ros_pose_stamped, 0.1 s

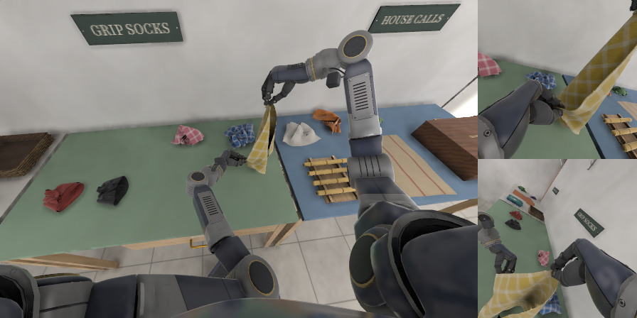R 564 -162 1197, 14 33 -93, 37 86 36, 0, tips 13 39 124, 21 50 126, 7 51 126, -13 47 122, -28 49 109. L 510 -78 958, 13 -85 -51, -99 -12 -7, 0, tips 13 -44 124, 22 -50 126, 3 -49 124, -13 -47 122, -28 -49 109. Base. Camera 109 -11 1493, 61 -7 -79, -12 -99 0
right_pose: {position: {x: 0.5639, y: -0.1622, z: 1.1968}, orientation: {x: 0.199, y: 0.963, z: 0.177, w: 0.037}}
right_gripper: {position: 0.0000}
right_thumb: {thumb_x: 0.0127, thumb_y: 0.0392, thumb_z: 0.1243}
right_index: {index_x: 0.0211, index_y: 0.0503, index_z: 0.1256}
right_middle: {middle_x: 0.0066, middle_y: 0.0505, middle_z: 0.1257}
right_ring: {ring_x: -0.0125, ring_y: 0.0472, ring_z: 0.1220}
right_little: {little_x: -0.0278, little_y: 0.0493, little_z: 0.1095}
left_pose: {position: {x: 0.5102, y: -0.0784, z: 0.9584}, orientation: {x: 0.637, y: -0.590, z: 0.390, w: 0.308}}
left_gripper: {position: 0.0000}
left_thumb: {thumb_x: 0.0135, thumb_y: -0.0437, thumb_z: 0.1240}
left_index: {index_x: 0.0217, index_y: -0.0504, index_z: 0.1257}
left_middle: {middle_x: 0.0025, middle_y: -0.0489, middle_z: 0.1245}
left_ring: {ring_x: -0.0126, ring_y: -0.0471, ring_z: 0.1216}
left_little: {little_x: -0.0278, little_y: -0.0491, little_z: 0.1094}
base: {forward: 0.0000, left: 0.0000, turn_left: 0.000}

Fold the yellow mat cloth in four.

right_pose: {position: {x: 0.5687, y: -0.1722, z: 1.1960}, orientation: {x: 0.253, y: 0.950, z: 0.175, w: 0.046}}
right_thumb: {thumb_x: 0.0191, thumb_y: 0.0723, thumb_z: 0.1072}
right_index: {index_x: 0.0189, index_y: 0.0313, index_z: 0.1167}
right_middle: {middle_x: 0.0053, middle_y: 0.0402, middle_z: 0.1204}
right_ring: {ring_x: -0.0125, ring_y: 0.0480, ring_z: 0.1220}
right_little: {little_x: -0.0277, little_y: 0.0493, little_z: 0.1095}
left_pose: {position: {x: 0.5196, y: -0.0665, z: 0.9745}, orientation: {x: 0.637, y: -0.623, z: 0.367, w: 0.269}}
left_thumb: {thumb_x: 0.0194, thumb_y: -0.0756, thumb_z: 0.1068}
left_index: {index_x: 0.0188, index_y: -0.0310, index_z: 0.1166}
left_middle: {middle_x: 0.0045, middle_y: -0.0407, middle_z: 0.1200}
left_ring: {ring_x: -0.0126, ring_y: -0.0470, ring_z: 0.1216}
left_little: {little_x: -0.0277, little_y: -0.0491, little_z: 0.1094}
base: {forward: 0.0000, left: 0.0002, turn_left: 0.000}
